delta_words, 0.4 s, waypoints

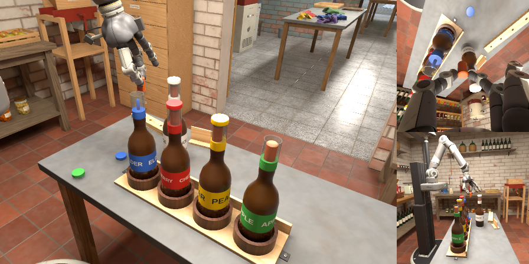R -162 286 777, 29 95 6, 2 -7 100, 20, tips 0 -22 175, 30 105 172, 0 20 177, -30 99 174. Camera 612, 2 52 85, 100 -3 0

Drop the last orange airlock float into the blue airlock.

R right 3 up 38 near 68 tipnear 1 close 14t500507498i500503498m500488496r500496502
